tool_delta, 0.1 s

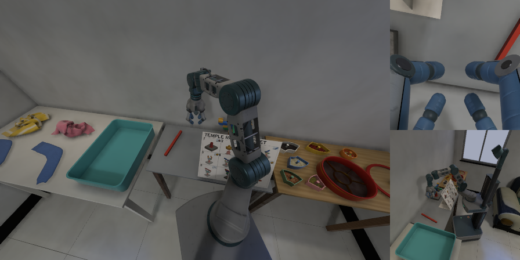R 6 562 597, 0 100 0, -71 0 70, 45, tips 0 -32 157, 32 0 157, 0 32 158, -32 0 157. Base. Head -15 48. Camera 1552, 0 74 67, 100 0 0

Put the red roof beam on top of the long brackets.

R537538502499501509499t500500500i500500500m500500500r499500500 B500500500
